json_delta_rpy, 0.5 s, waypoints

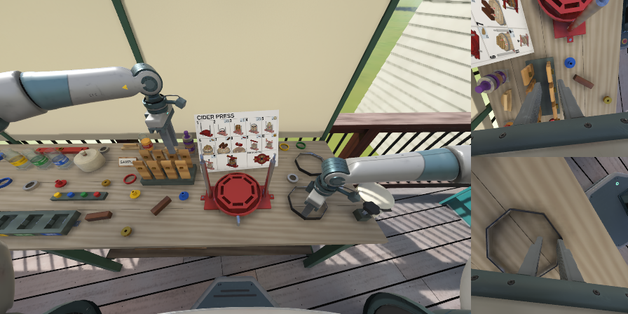R 426 -311 32, -1 1 -100, -70 71 1, 30. L 605 238 242, 0 0 -100, -100 -1 0, 34. Base. Head -1 46. Camera 136 -2 669, 69 -1 -72, -2 -100 0

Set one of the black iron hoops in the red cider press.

{"right": {"position": {"x": -4.1, "y": 31.3, "z": 47.0}, "rotation": {"roll": -0.3, "pitch": -0.8, "yaw": 0.0}}, "left": {"position": {"x": -0.7, "y": 0.4, "z": 1.4}}, "base": {"forward": 0.1, "left": 0.0, "turn_left": 0.0}}
